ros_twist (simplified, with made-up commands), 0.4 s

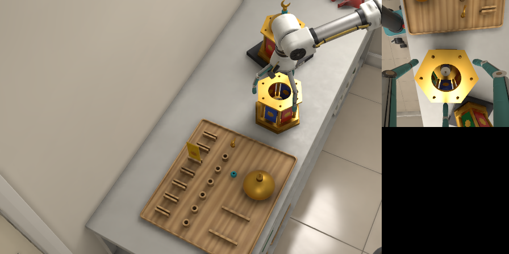R 478 -453 988, -2 0 -100, 77 -64 -2, 161, tips 0 -87 200, 75 44 199, -75 44 199. Base. Camera 268 535 2274, 28 -48 -83, -91 -40 -8

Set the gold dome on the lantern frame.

twist: {linear: {x: -0.001, y: 0.000, z: 0.030}, angular: {x: 0.00, y: 0.00, z: 0.00}}
gripper: {position: 0.161}
thumb: {thumb_x: 0.000, thumb_y: 0.000, thumb_z: 0.000}
index: {index_x: 0.001, index_y: -0.003, index_z: 0.000}
middle: {middle_x: 0.000, middle_y: 0.000, middle_z: 0.000}
cmd_vel: {linear: {x: 0.000, y: 0.000}, angular: {z: 0.000}}
